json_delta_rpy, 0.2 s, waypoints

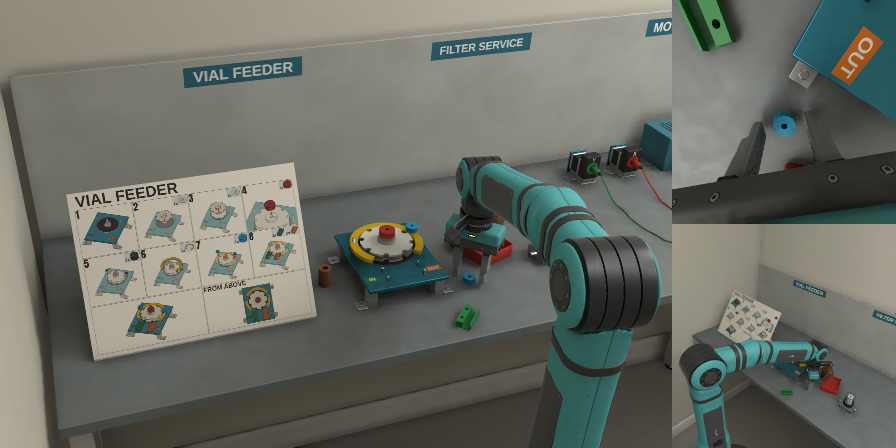R 411 -360 23, 0 0 -100, 99 17 0, 44. Camera -206 934 1012, 51 -68 -53, -79 -61 2

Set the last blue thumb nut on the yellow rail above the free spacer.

{"arm": {"position": {"x": 0.8, "y": -0.5, "z": -3.2}}}
